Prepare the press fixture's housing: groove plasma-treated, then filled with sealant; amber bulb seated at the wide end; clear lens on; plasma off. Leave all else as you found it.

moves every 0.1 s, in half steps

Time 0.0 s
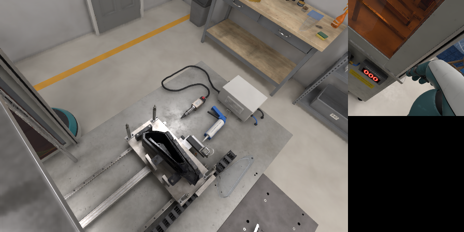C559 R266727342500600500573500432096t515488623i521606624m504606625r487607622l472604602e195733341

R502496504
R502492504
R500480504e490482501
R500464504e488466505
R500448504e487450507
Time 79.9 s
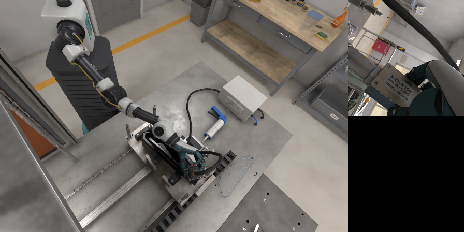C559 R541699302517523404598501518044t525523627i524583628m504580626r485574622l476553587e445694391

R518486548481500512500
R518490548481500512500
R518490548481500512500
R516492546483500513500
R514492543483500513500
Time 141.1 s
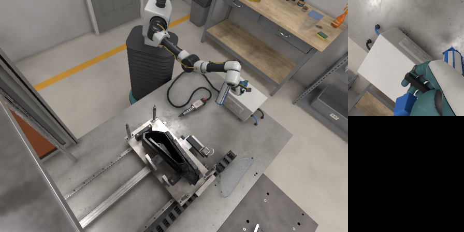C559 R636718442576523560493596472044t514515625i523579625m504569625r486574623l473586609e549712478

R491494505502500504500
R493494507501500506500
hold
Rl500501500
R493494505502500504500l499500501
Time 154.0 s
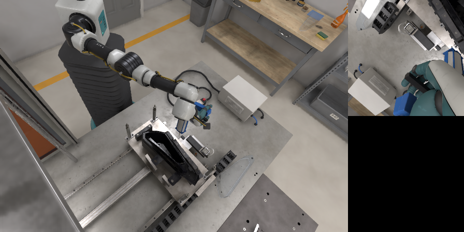C559 R559680366571524566494596472044t514515625i523579625m504569625r486574623l472586610e466650400

hold
hold
hold
hold
hold
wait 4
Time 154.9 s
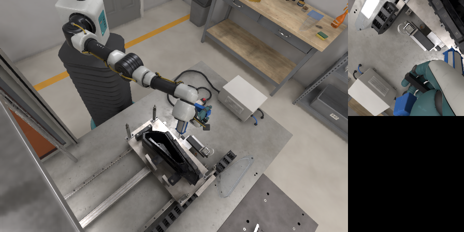C559 R559682366571524566494596472044t514515625i523579625m504569625r486574623l472586610e466650400

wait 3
R491494507502500504500
R490492505
R484486501504500504500e495510491
R476482496506502505500e491520487
R469480489508502505500e486530481
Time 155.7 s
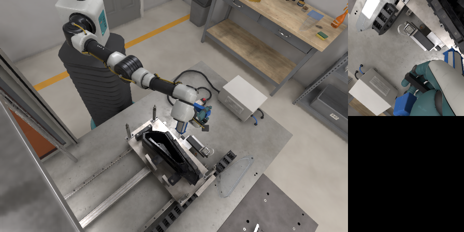C559 R558681364573523565494596473044t514515625i523579625m504569625r486574623l472586610e466653399

R461480486510502503500
R451476486512500503500
R443470489512496501500
R436470496512494503500l501501499
R434472502512492501500l501503498
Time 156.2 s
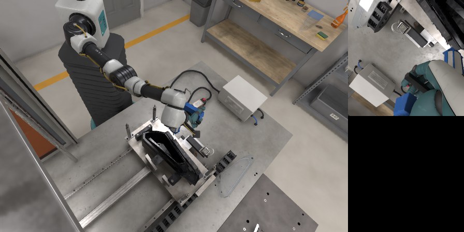C559 R549676360572517567495598480044t514515625i523579625m504569625r486574623l472586609e460661393

R437472510512492501500l501504498
R440478515510490503500l501501499
R450482516510490503500t504512499l501498501
R463488515508492503500t505512499l500497501
R475492512
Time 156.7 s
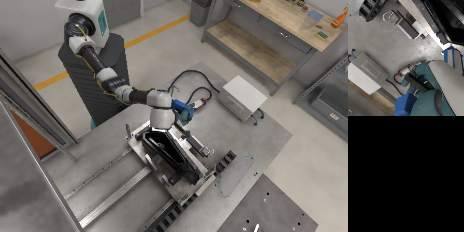C559 R537672362567512573497599487043t513516625i523579625m504569625r486575623l472587609e451670386

hold
Rl501498501
Rl501497501
Rl502495502
Rl502494502
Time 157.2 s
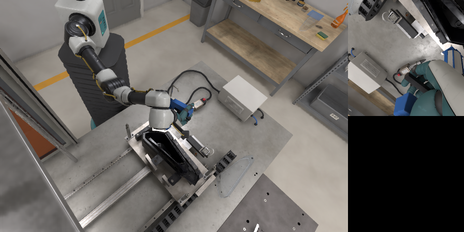C559 R536672362567512574497599487043t514516625i523579625m504569625r486575623l472587609e450671385

Ri500512500m500509500l502493501
Rt502512499m501510501l501496501
Ri501514499m501510501l501499500
Rt499512499i502513498m501511501r500492499l501500499
Rt499511499i503513498m500510500r501490499l500501499
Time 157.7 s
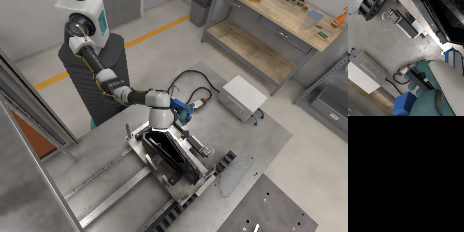C559 R536672362567512574497599487060t515517625i524599624m505584626r485579624l472589608e450671385

Rt500512499i503513497m500509499l501499500
Rt501513500i501513496m499506499l502493501
Rt502514500i500511496m499503499l502489502
hold
Ri500505498l501495502
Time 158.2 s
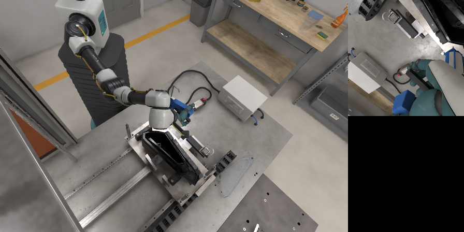C559 R536672362567511574497599487071t516518626i526616619m504591625r485580624l472588608e450671385

Rt499513499i500504498
Ri500504498l501495502
Ri500503498l501492502
R494496503l502488502
R493510493506506503500l502489502
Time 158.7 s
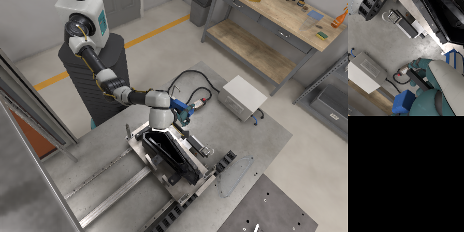C559 R536672362567512574497599487073t516518626i526621616m504591625r485580624l471588609e450671385

R491524483508514501500
R489534485508514503500
R491530493
R494526501
R495522506
